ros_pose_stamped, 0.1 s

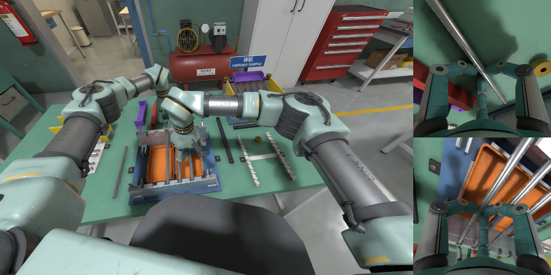R 418 150 866, 9 3 -100, -33 94 0, 7, tips 0 -15 131, 7 7 131, -6 7 130. L 647 322 800, 0 0 -100, 17 -99 0, 18, tips 0 16 133, 15 -9 133, -15 -9 133. Base. Camera 104 18 1334, 65 13 -75, 19 -98 0
right_pose: {position: {x: 0.4178, y: 0.1502, z: 0.8658}, orientation: {x: -0.166, y: 0.985, z: 0.008, w: 0.045}}
right_gripper: {position: 0.0070}
right_thumb: {thumb_x: 0.0000, thumb_y: -0.0154, thumb_z: 0.1313}
right_index: {index_x: 0.0065, index_y: 0.0071, index_z: 0.1306}
right_middle: {middle_x: -0.0058, middle_y: 0.0074, middle_z: 0.1302}
left_pose: {position: {x: 0.6473, y: 0.3219, z: 0.8000}, orientation: {x: -0.996, y: -0.084, z: 0.002, w: 0.000}}
left_gripper: {position: 0.0178}
left_thumb: {thumb_x: 0.0000, thumb_y: 0.0162, thumb_z: 0.1330}
left_index: {index_x: 0.0146, index_y: -0.0088, index_z: 0.1331}
left_middle: {middle_x: -0.0150, middle_y: -0.0088, middle_z: 0.1329}
base: {forward: 0.0000, left: 0.0000, turn_left: 0.000}

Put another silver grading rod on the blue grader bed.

right_pose: {position: {x: 0.4180, y: 0.1502, z: 0.8655}, orientation: {x: -0.166, y: 0.985, z: 0.008, w: 0.046}}
right_gripper: {position: 0.0236}
right_thumb: {thumb_x: 0.0000, thumb_y: -0.0209, thumb_z: 0.1323}
right_index: {index_x: 0.0182, index_y: 0.0107, index_z: 0.1325}
right_middle: {middle_x: -0.0175, middle_y: 0.0110, middle_z: 0.1322}
left_pose: {position: {x: 0.6472, y: 0.3221, z: 0.7997}, orientation: {x: -0.996, y: -0.084, z: 0.002, w: 0.001}}
left_gripper: {position: 0.0166}
left_thumb: {thumb_x: 0.0000, thumb_y: 0.0176, thumb_z: 0.1329}
left_index: {index_x: 0.0122, index_y: -0.0067, index_z: 0.1329}
left_middle: {middle_x: -0.0126, middle_y: -0.0071, middle_z: 0.1327}
base: {forward: 0.0000, left: 0.0000, turn_left: -0.001}
